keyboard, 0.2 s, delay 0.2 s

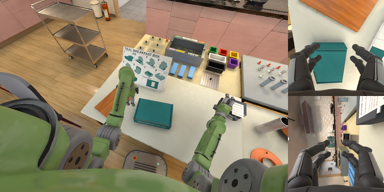R 567 650 385, 61 7 79, -4 100 -5, 30, tips 18 -23 146, 18 23 146, -18 23 147, -18 -23 147. L -77 669 403, 5 100 6, 22 -7 97, 84, tips 18 50 147, 18 -50 147, -18 -50 147, -18 49 147. Base. Camera 1607, 0 85 53, 100 0 0

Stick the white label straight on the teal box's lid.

R> d22 f16 s35 k3 q3 j2 x1
